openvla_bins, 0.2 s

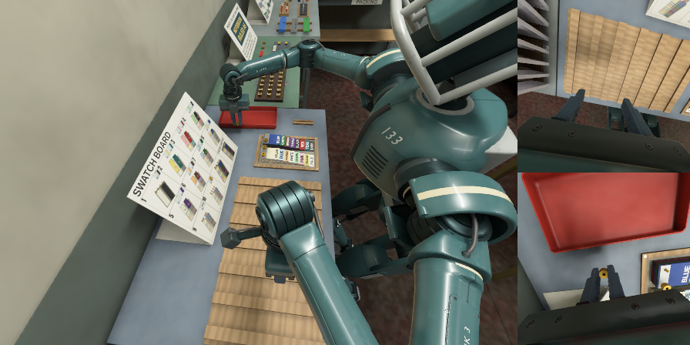R -89 -211 979, 5 61 79, 100 -1 -6, 15. L 46 175 474, 6 61 79, 13 -79 60, 66. Base. Camera 1515, -5 -61 -79

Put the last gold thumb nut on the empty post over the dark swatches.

142 131 120 125 86 74 0 128 128 128 128 128 128 153 128 128 128
